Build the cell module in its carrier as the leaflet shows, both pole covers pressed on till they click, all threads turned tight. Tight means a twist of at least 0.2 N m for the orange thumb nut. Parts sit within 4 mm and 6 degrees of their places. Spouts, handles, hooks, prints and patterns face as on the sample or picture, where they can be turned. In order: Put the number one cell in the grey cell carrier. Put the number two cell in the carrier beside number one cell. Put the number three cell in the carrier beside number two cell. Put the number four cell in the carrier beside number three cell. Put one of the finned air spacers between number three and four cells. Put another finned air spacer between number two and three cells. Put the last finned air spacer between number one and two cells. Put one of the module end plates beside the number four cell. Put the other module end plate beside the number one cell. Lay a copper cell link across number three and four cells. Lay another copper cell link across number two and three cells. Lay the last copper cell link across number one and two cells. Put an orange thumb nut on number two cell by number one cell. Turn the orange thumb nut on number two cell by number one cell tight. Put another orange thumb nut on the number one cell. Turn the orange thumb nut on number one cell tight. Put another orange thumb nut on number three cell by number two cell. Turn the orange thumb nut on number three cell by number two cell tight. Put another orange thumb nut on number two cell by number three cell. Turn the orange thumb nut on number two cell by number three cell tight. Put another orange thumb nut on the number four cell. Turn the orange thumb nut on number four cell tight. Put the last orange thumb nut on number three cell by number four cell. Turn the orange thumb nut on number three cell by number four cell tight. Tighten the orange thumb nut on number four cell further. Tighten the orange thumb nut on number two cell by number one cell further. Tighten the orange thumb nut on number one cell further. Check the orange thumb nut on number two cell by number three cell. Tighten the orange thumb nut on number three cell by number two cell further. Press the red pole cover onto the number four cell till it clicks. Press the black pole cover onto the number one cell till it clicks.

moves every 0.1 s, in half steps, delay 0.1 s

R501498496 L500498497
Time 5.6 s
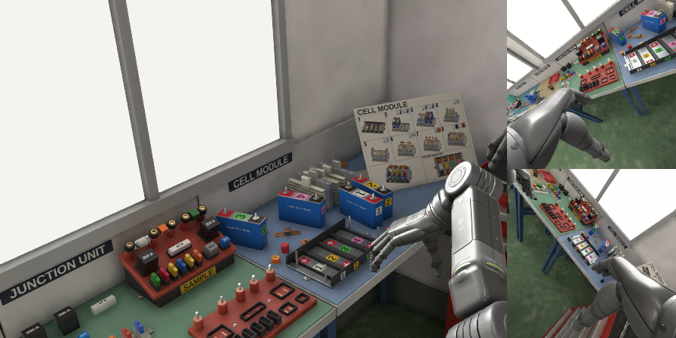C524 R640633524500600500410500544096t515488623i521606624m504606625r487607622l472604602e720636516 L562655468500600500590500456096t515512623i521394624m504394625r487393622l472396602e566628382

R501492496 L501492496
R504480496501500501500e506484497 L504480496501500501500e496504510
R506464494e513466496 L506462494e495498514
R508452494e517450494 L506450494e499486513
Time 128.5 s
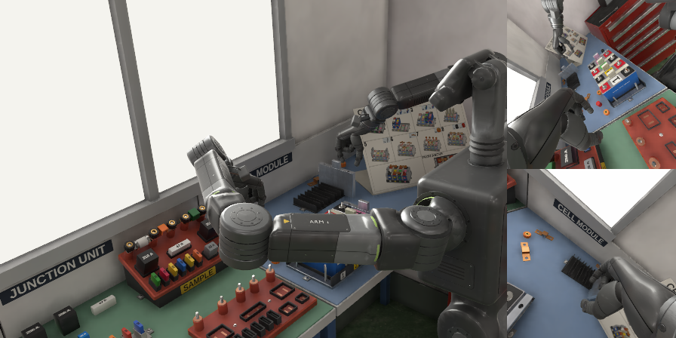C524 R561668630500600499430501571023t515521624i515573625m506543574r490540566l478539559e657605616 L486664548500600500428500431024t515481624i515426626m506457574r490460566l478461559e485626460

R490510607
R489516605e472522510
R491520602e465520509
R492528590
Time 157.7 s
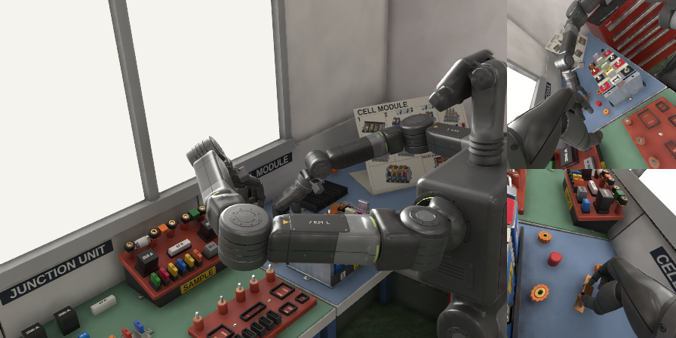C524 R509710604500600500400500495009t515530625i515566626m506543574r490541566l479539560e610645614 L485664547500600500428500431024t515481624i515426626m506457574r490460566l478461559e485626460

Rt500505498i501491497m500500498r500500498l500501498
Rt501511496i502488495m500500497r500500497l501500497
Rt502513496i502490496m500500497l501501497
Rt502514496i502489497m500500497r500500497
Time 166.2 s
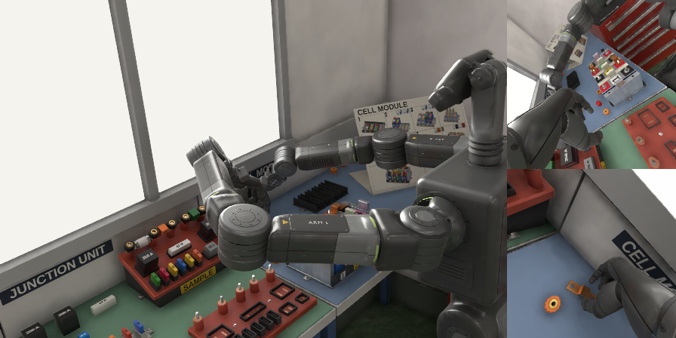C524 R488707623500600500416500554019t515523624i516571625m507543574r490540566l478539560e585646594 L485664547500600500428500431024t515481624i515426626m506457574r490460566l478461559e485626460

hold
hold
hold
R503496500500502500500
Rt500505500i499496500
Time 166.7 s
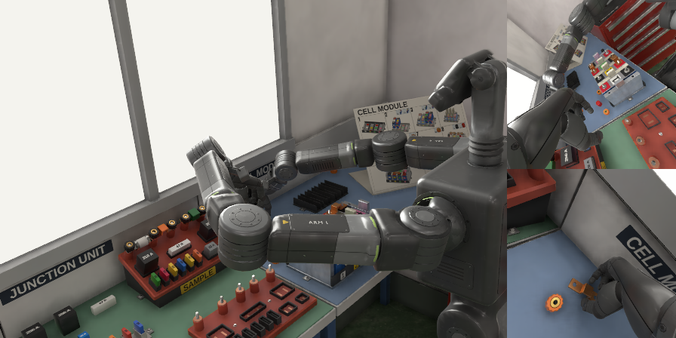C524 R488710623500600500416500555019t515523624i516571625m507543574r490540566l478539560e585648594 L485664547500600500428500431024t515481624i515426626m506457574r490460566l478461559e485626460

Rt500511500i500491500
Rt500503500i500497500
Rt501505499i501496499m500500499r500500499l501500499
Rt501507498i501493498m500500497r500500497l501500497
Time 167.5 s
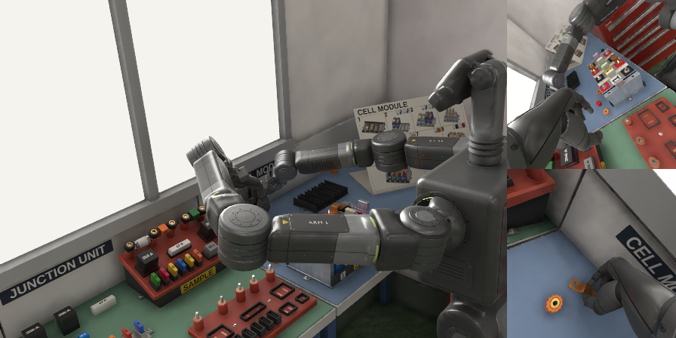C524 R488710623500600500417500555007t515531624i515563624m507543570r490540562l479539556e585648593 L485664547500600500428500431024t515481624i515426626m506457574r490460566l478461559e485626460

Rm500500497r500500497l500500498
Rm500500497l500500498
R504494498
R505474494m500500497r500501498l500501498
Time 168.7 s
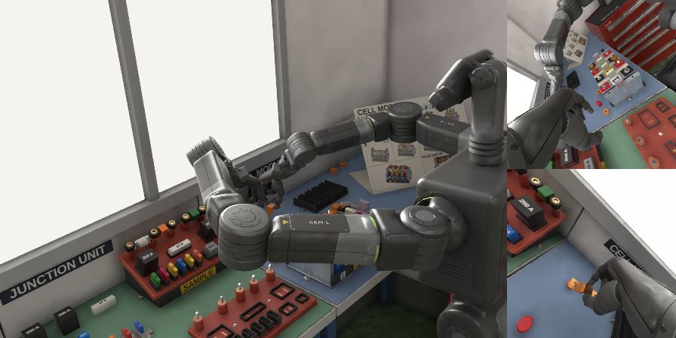C524 R501688604500600500422500562008t515531624i516564624m507545563r490542556l478542551e598632606 L485664547500600500428500431024t515481624i515426626m506457574r490460566l478461559e485626460

R558454415499512499500
R559460413499512499500
R562464410499512499500
R562470410499512499500e495468490
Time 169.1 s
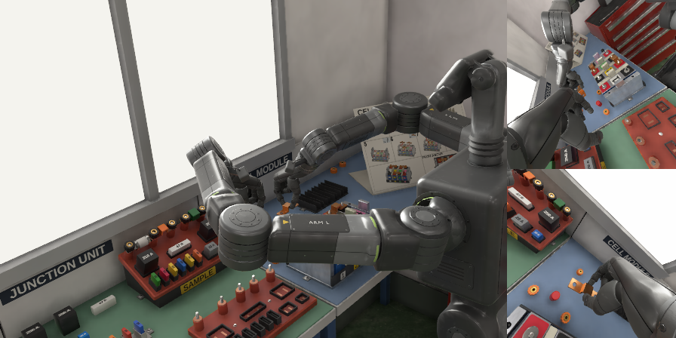C524 R512679587499600500427499569008t515531624i516564624m507545562r490542556l478542551e601626608 L485664547500600500428500431024t515481624i515426626m506457574r490460566l478461559e485626460

R561480412499512499500
R549498428499510499500
R536514449500508497500
R518514474
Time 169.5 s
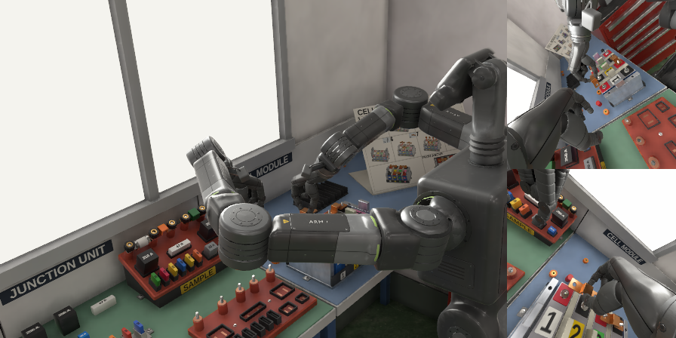C524 R523677571499600500433499574008t515531624i516564624m507545562r490542556l478542551e600621606 L485664547500600500428500431024t515481624i515426626m506457574r490460566l478461559e485626460

hold
hold
hold
hold
R504504498499500501500
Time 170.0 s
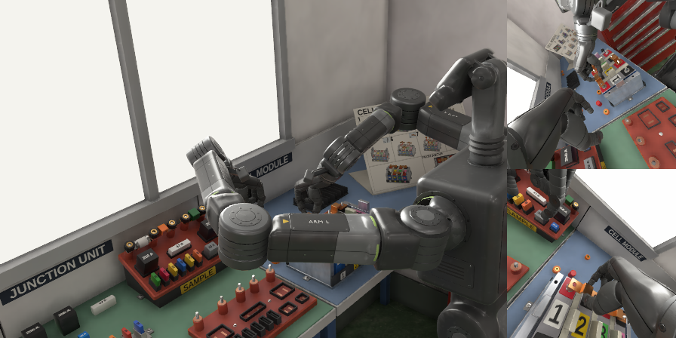C524 R524679569500600500434500575008t515531624i516564624m507545562r490542556l478542551e598622605 L485664548500600500428500431024t515481624i515426626m506457574r490460566l478461559e485626460

R504512498497502500500
R504516498
R503514500
R503514500
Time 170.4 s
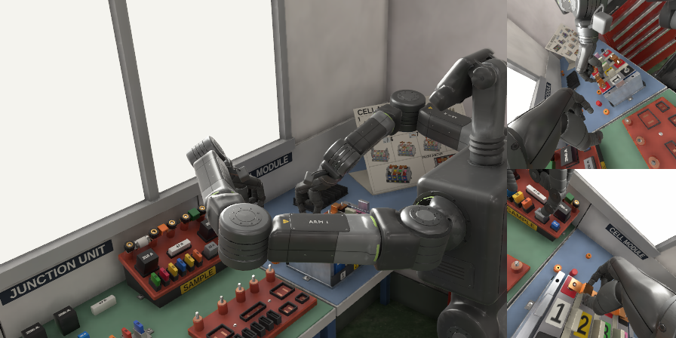C524 R524681569500600499434501575008t515531624i516564624m507545562r490542556l478542551e598624605 L485664547500600500428500431024t515481624i515426626m506457574r490460566l478461559e485626460

R503514500
hold
hold
hold
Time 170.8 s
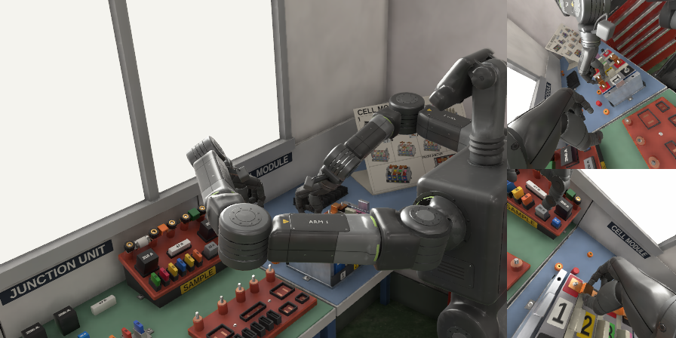C524 R524684569500600499434501575008t515531624i516563624m507545562r490542556l478542551e598626605 L485664547500600500428500431024t515481624i515426626m506457574r490460566l478461559e485626460

R503498500t500505499i500495499
Rt500499500i500499500
Ri500501500
Rt500499500i500502500
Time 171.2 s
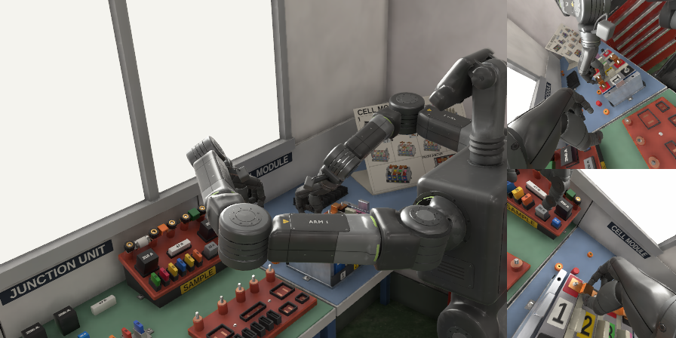C524 R524684569500600499434501575009t515530624i516564625m507545562r490542556l478542551e598625605 L485664547500600500428500431024t515481624i515426626m506457574r490460566l478461559e485626460

hold
hold
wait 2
R503474500 L500476497
R497454506e503474497 L492456490
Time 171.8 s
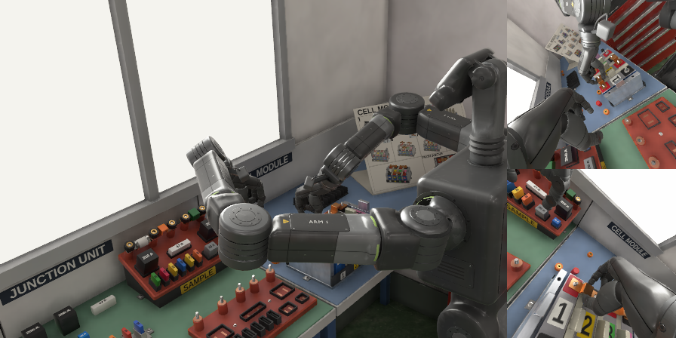C524 R524684569500600499434501575011t515529624i516566625m507545562r490542556l478542551e598626605 L485664547500600500428500431024t515481624i515426626m506457574r490460566l478461559e485626460

R477450528501496501500t500498500m500500501r500500501l500500501e506474500 L470456468
R456470555501494501500t500497500m500499505r500500503l500498504e506488503 L446478443e500502473
R440496573500492500500i500501500m500498507r500499503l500499503 L430502431e502506464
R435516578500492500500t500498501i499502501m500498508r500498507l500499504 L430516434
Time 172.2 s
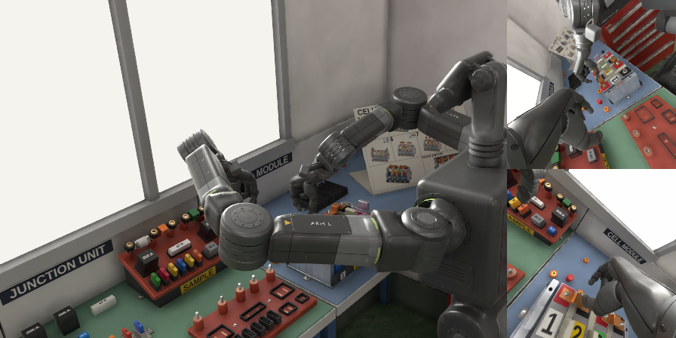C524 R520676574500600499433501574012t515528624i516566625m507545564r490542557l478541552e599622606 L479658542500600500428500431024t515481624i515426626m506457574r490460566l478461559e485625458

R437540576501492501500m499500506r500499505l500500503 L448534448
R439546574501492501500t500499500l500500503 L468532466
R441552571501492501500m500500502r500500502l501500502 L488520484
R446556569500492503500m500500502r500500502e478538486
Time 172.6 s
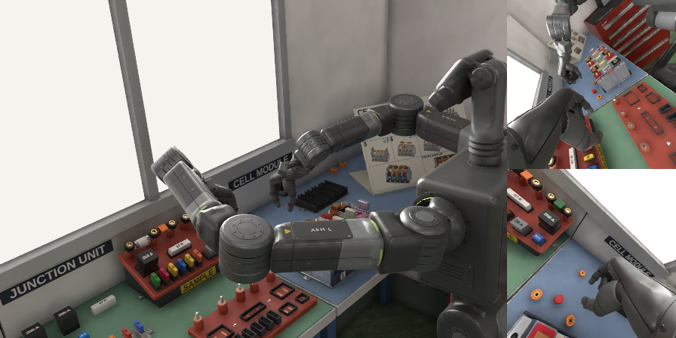C524 R506682589501600500429501570015t515526625i515569626m506543572r490541564l478540557e597628605 L468663531500600500428500431024t515481624i515426626m506457574r490460566l478461559e486628452

R447562565500492503500l501500501 L503498500
R452566559501492501500r500500501
R464566543l500499501
R479556527
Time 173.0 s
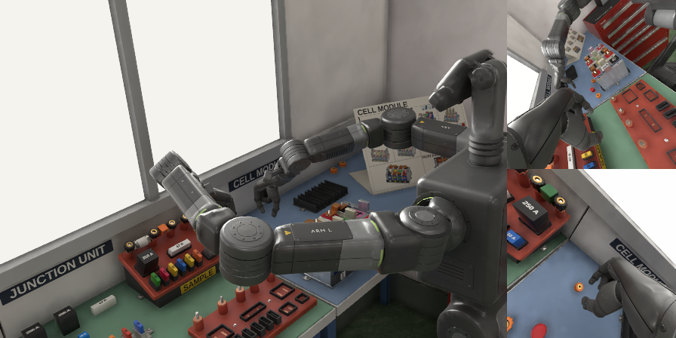C524 R495694603501600499425501566015t515525624i515569626m506543574r490541565l478540558e592636601 L467664530500600500428500431024t515481624i515426626m506457574r490460566l478461559e486628452

R492534512
Rl501500501
R503498500500498503500
hold
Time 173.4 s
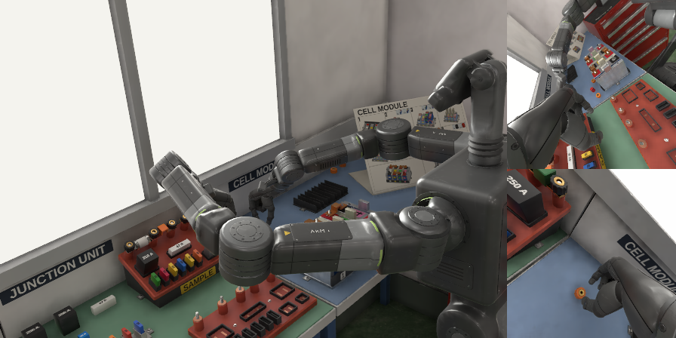C524 R492702606500600500424500566015t515525624i515569626m506543574r490540566l478539559e589641599 L467664530500600500428500431024t515481624i515426626m506457574r490460566l478461559e486628452

hold
hold
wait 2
L506496500
hold
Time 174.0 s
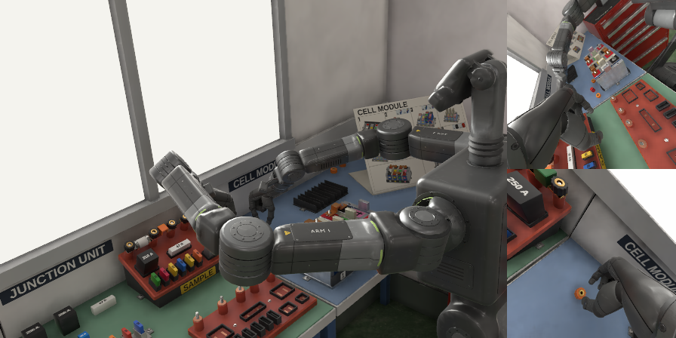C524 R492702606500600500424500565015t515525624i515569626m506543574r490540566l479540559e589641599 L467664530500600500428500431024t515481624i515426626m506457574r490460566l478461559e486628452

R503498500
hold
hold
R501516499t500495500i500505499
R501534499
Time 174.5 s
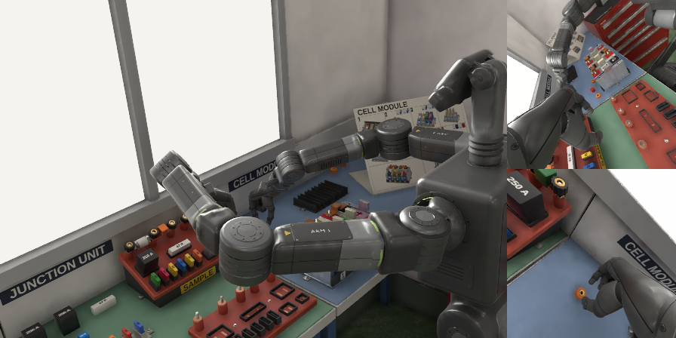C524 R491702606500600500424500565016t515525624i515569626m506543574r490540566l479540559e589641599 L467664530500600500428500431024t515481624i515426626m506457574r490460566l478461559e486628452

R503544500i500504500
R503536500500502500500
R503522500
hold
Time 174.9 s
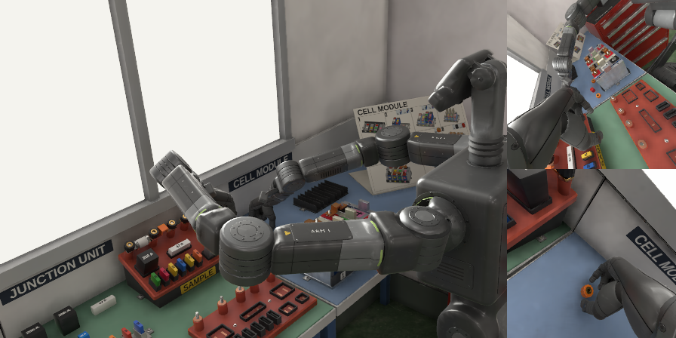C524 R491710606500600500424500565023t515521624i515574625m506543574r490540566l479540559e589646598 L467664530500600500428500431024t515481624i515426626m506457574r490460566l478461559e486628452

hold
hold
Rt500505500i500494500
Rt500511500i500488500
Rt500511500i500488500
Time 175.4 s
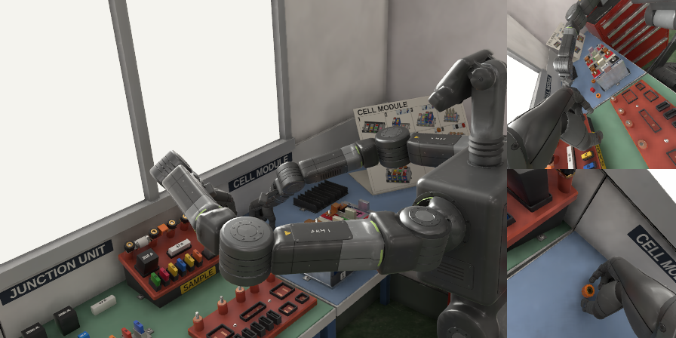C524 R491710606500600500424500566019t515523624i515571626m506543574r490540566l479540559e588647597 L467664530500600500428500431024t515481624i515426626m506457574r490460566l478461559e486628452

Rt500503500i500496499
Rt501506498i501493497m500500498r500500498l500500498
Rt501511497i502489496m500500497r500500497
Rt501512497i502489497m500500497l500500497
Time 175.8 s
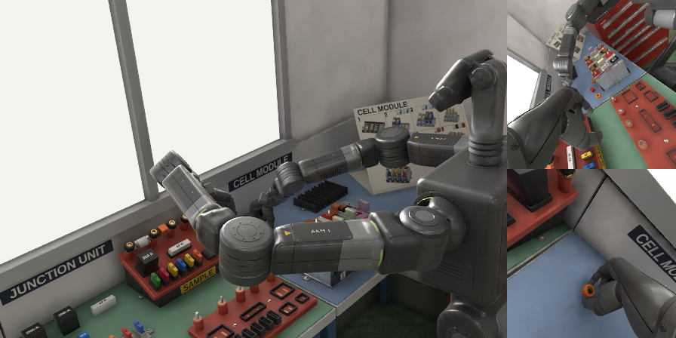C524 R491710606500600500424500566011t515528624i515564625m506543573r490540565l479540558e588647597 L467664530500600500428500431024t515481624i515426626m506457574r490460566l478461559e486628452

Rt501512497i502489497m500500497r500500497
Rt501512497m500500497r500500497l501501498
Rm500500497l501501498
Rm500500497r500500497l500501498
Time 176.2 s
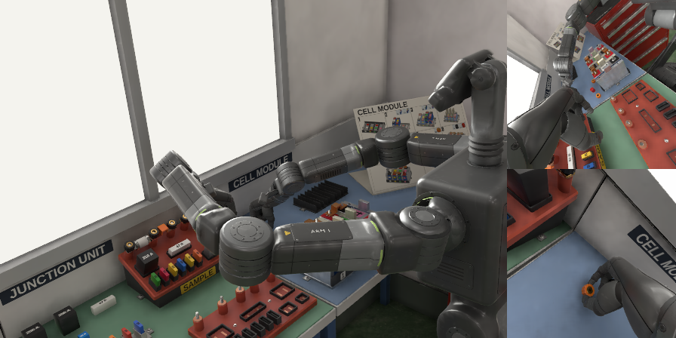C524 R491710606500600500424500566010t515529624i516564625m506544569r490540561l479540555e588647597 L467664530500600500428500431024t515481624i515426626m506457574r490460566l478461559e486628452

R504494498
R508472497500498500500m500500497r500501497l500500498
R512446492500496500500e511464515
R527424482500490500500m500500497r500501498l500501498e523448529
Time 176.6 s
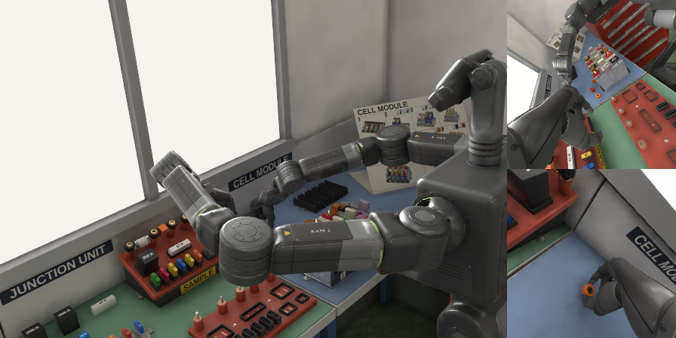C524 R492708606500600500424500565010t515529624i516564625m506544566r490541558l478541553e589646598 L467664530500600500428500431024t515481624i515426626m506457574r490460566l478461559e486628452

R543416464500484500500
R558414453500478500500
R564420447500476500500m500501499r500501499l500500499
R569428444500474500500
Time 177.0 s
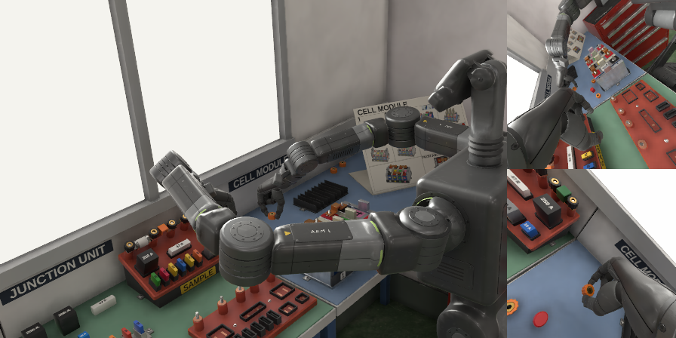C524 R500692599500600500417499556010t515529624i516564625m506544564r490541557l478542552e596635605 L467664530500600500428500431024t515481624i515426626m506457574r490460566l478461559e486628452

R570432440500472500500e551458530
R576438437499472499500e549460526
R577446435499470499500e549466523
R580460432499468499500e548480522
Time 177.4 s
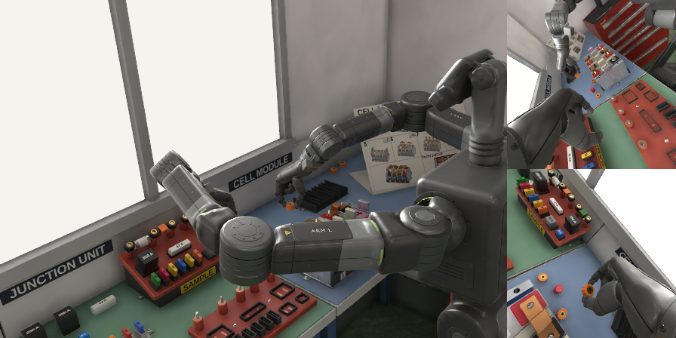C524 R514679586499600501408499539011t515529624i516564625m506545563r490542556l478542551e607627612 L467664530500600500428500431024t515481624i515426626m506457574r490460566l478461559e486628452

R579474434499470499500e546488520
R564504447499476499500e530502514
R542528465499484499500e516514509
R520528483e504514504
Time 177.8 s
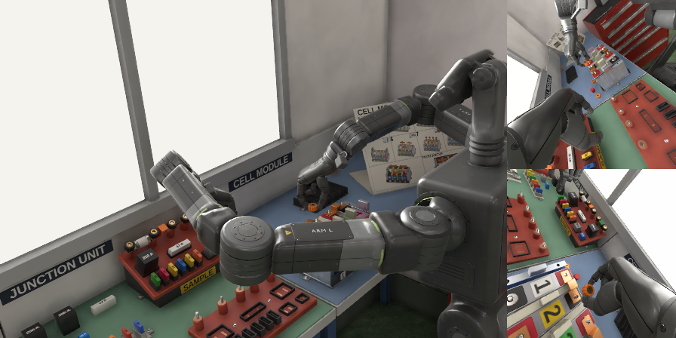C524 R528677575500600501402499522011t515529624i516564625m506545563r490542556l478542551e616624616 L467664530500600500428500431024t515481624i515426626m506457574r490460566l478461559e486628452

hold
R503500500
hold
hold
R503504500
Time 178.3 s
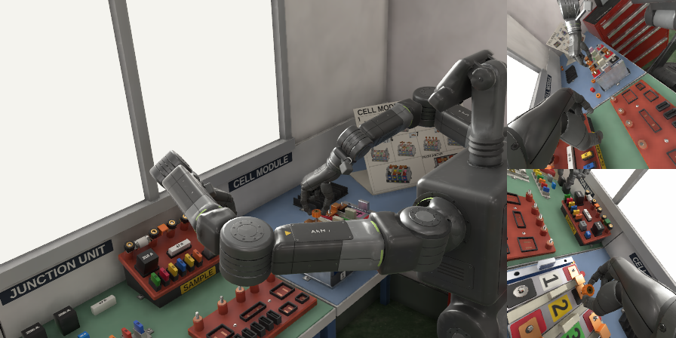C524 R529680574500600500402500520011t515529624i516564625m506545563r490542556l478542551e617626617 L467664530500600500428500431024t515481624i515426626m506457574r490460566l478461559e486628452

R503512500
R503516500
R503514500
R503508500501498501500
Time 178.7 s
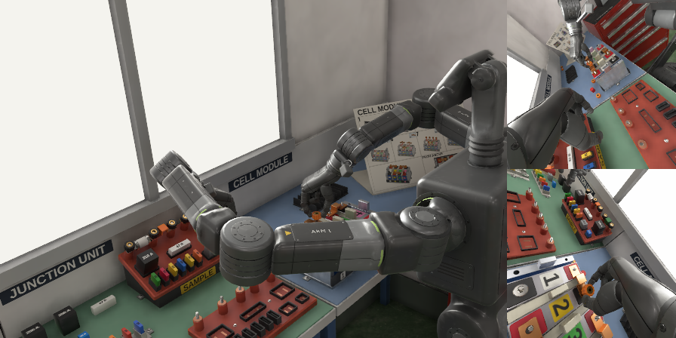C524 R529682574500600500402500520011t515529624i516564625m506545563r490542556l478542551e617627617 L467664530500600500428500431024t515481624i515426626m506457574r490460566l478461559e486628452

hold
hold
R503500497500546500500
R501500499499592499500e433488467
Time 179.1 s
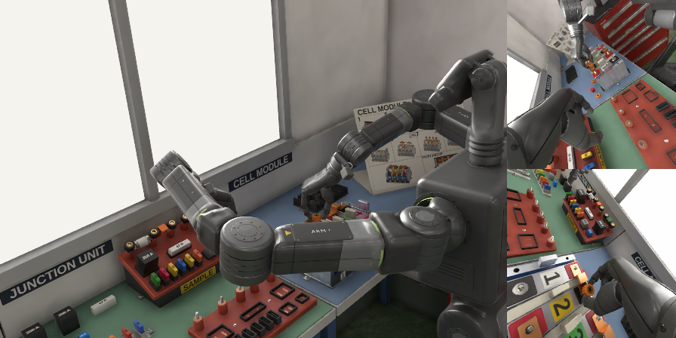C524 R529683574500600500402500519010t515529624i516564625m506545563r490542556l478542551e617628617 L467664530500600500428500431024t515481624i515426626m506457574r490460566l478461559e486628452

R501498499500616500500
R503498500501618501500e409494445
R503500500503620500500t503512497r499501500e409496437
R504498498501612499500e418466429
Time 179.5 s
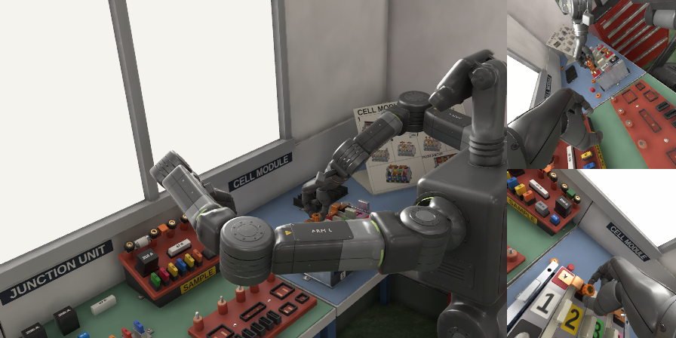C524 R529683574500600500436500577010t514529624i516565625m506545563r490542556l478542551e603626609 L467664530500600500428500431024t515481624i515426626m506457574r490460566l478461559e486628452

R504496498501574499500e448454445
R503494500
R503494500500508500500
hold
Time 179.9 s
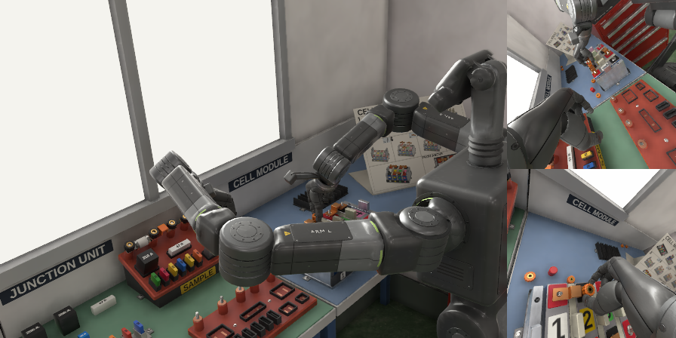C524 R529683573500600500484500599010t515530624i516565625m506545563r489543556l478542551e592621599 L467664530500600500428500431024t515481624i515426626m506457574r490460566l478461559e486628452

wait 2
Rt502509498i501491498
Rt500503499i500497499
Rt500499500i500501500
Rt500498500i500501500
Rt500498500i500501500
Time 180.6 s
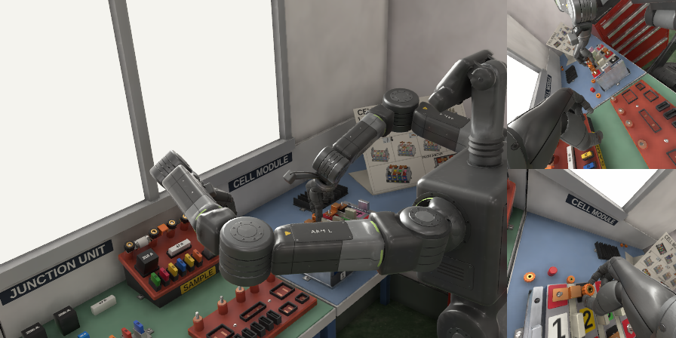C524 R529683573500600500485500599012t515528624i515567625m506545563r489543556l478542551e592621599 L467664530500600500428500431024t515481624i515426626m506457574r490460566l478461559e486628452

Rt500498500i500502500
Rt500498500
Rt500498500m500500501
R504496501t500498500m500499505r500500503l500499501
R504484501m500500506r500499504l501498505
R504472501m500500506r501496505l501499504e506480500
R504474501m500500503r500498505l500500504
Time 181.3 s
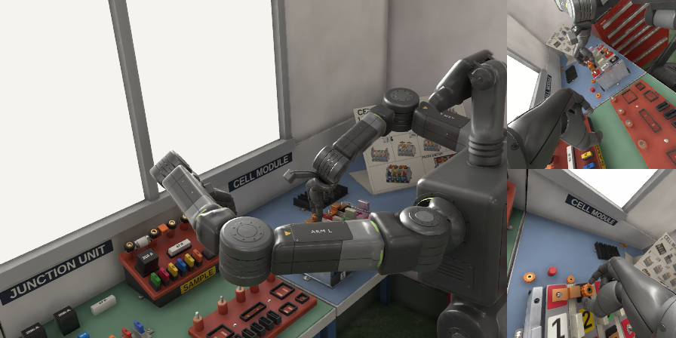C524 R529682574500600500485500599016t514525624i515569626m506544567r489542559l478540553e592620599 L467664530500600500428500431024t515481624i515426626m506457574r490460566l478461559e486628452

Rt501499500m500500502r500500504l501499504
R503500500m500500502r500501503l501499504
Rm500500502r500500502
Rm500500502r500500502
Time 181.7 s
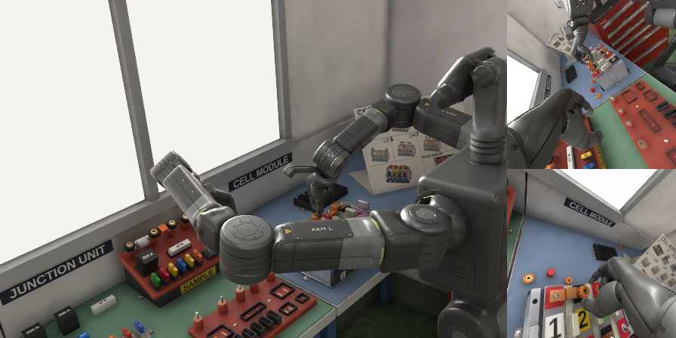C524 R529679574500600500485500599017t515524624i516569626m506544571r490541564l479539558e593618599 L467664530500600500428500431024t515481624i515426626m506457574r490460566l478461559e486627452

R503498500500474500500t500505500i500494500m500500503
R503498500500432500500t500510500i500489500r500500501
R504498501500398500500t500504500i500496499e569496554
R506496503499382501500t500505499i500494498m500500499r500500499l500500499
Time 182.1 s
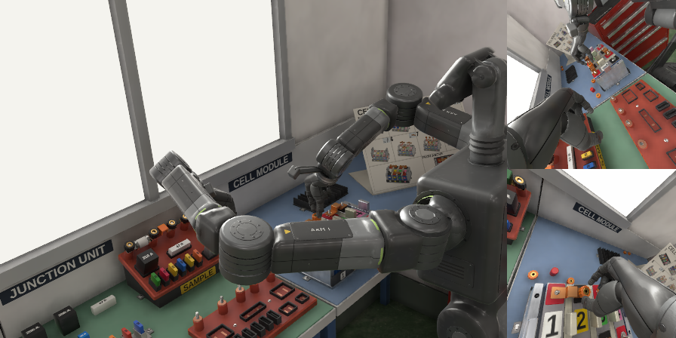C524 R529679574501600500466500594010t515528624i515564626m506544574r490541566l479539559e596617602 L467664530500600500428500431024t515481624i515426626m506457574r490460566l478461559e486627452

R504498501499382501500t499500500i500497500m499500500r500499500l500500501e591512560
R503498500499384501500t500502501i500498501
R501498499499392501500t500502501i500499501m500500501e571504534 Le499498501
R503498500499404501500t500504500e552482517
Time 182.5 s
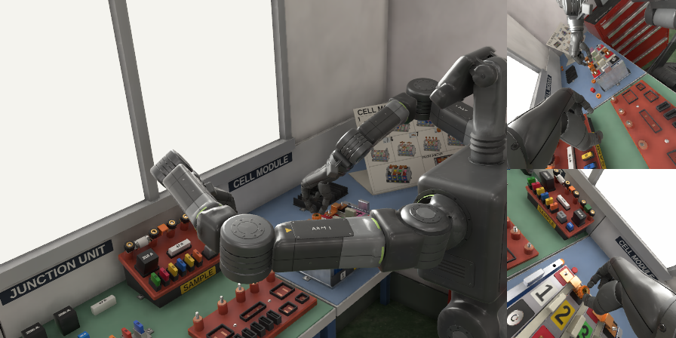C524 R529679574501600500409501541005t515531624i516559625m506544574r490540566l478539560e613619613 L467664530500600500428500431024t515481624i515426626m506457574r490460566l478461559e486627452

R503496500499416501500t500505499i501495499m500500499r500501499l500500499e534472507
R503496500499420501500t500502500i500499500m500500499r500501500
R503498500499420501500i500501500
R503500503499422501500m500500501
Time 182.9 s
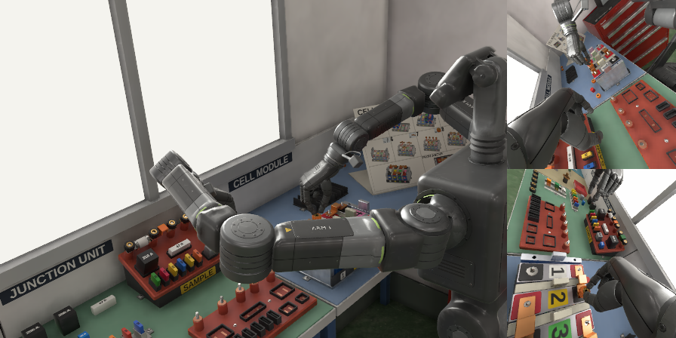C524 R529678573501600501402501480000t515536624i516556625m506544574r490540566l478539560e621616616 L467664530500600500428500431024t515481624i515426626m506457574r490460566l478461559e486627452

R501498501499418501500
R503498500500412500500
R501498499500406500500
R503498500500396500500e429540471
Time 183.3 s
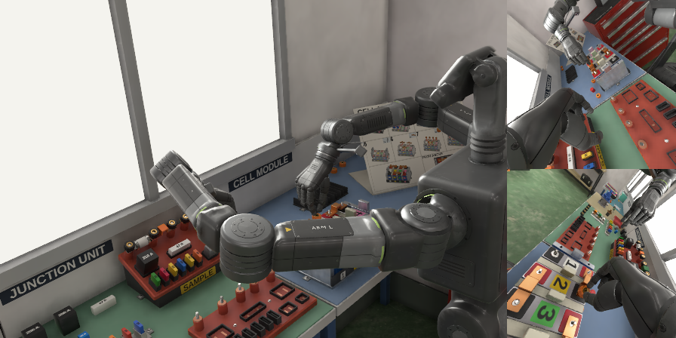C524 R529679574500600500427500431001t515535625i516558625m506544575r490541566l478539559e618628617 L467664530500600500428500431024t515481624i515426626m506457574r490460566l478461559e486627452

R503498500499386501500
R503498500499382501500e404512443
R503498500500382500500
R503498500501382501500
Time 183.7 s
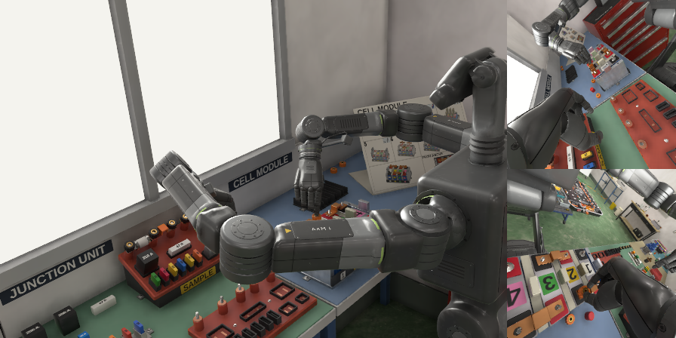C524 R529679574500600499494499400001t515535625i516558625m506544575r490541566l478539559e603635610 L467664530500600500428500431024t515481624i515426626m506457574r490460566l478461559e486627452

R504498498501386501500e408484417
R504498498503422500500
R504496501503464500500
R504498504
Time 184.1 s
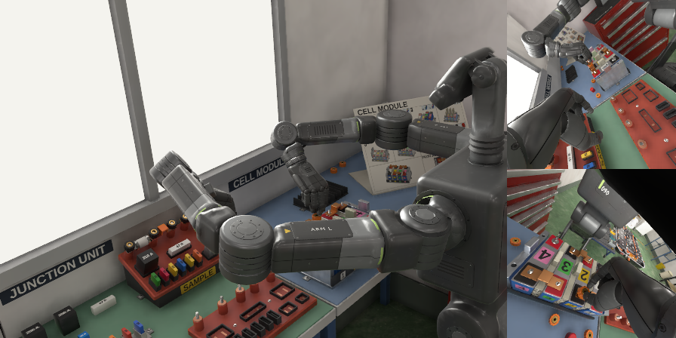C524 R529678573500600498562499421001t515535625i516558625m506544575r490541566l478539559e587633596 L467664530500600500428500431024t515481624i515426626m506457574r490460566l478461559e486627452

hold
hold
R501508499503500500500
R501516499503508500500
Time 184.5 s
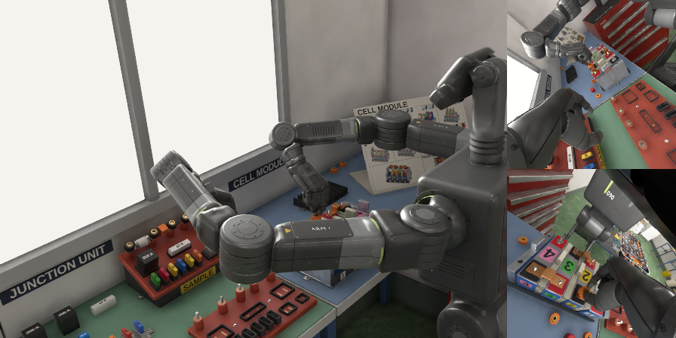C524 R529679574500600499564499424001t515535625i516558625m506544575r490541566l478539559e586633595 L467664531500600500428500431024t515481624i515426626m506457574r490460566l478461559e486627452

R503514500501546501500e530506532
R503510503501588501500e564506563
R503510506501614501500e588508579
R502510504500622500500i499502501e600506577
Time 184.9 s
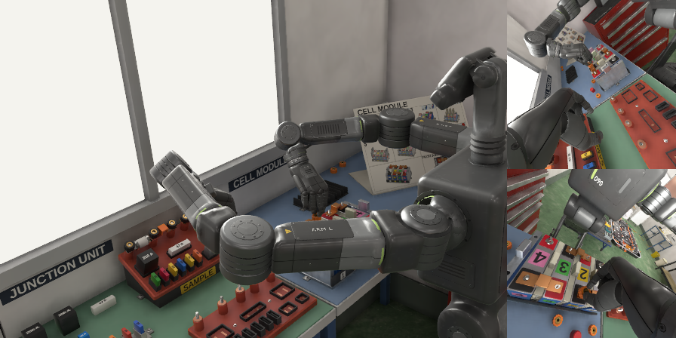C524 R529680573500600500541500409000t515535625i516557625m506544575r490541566l478539559e591633601 L467664530500600500428500431024t515481624i515426626m506457574r490460566l478461559e486627452

R502510504500624500500e603492568
R502510504500620500500e596480554
R503510503500614500500e583464540
R503510503500604500500e562438521
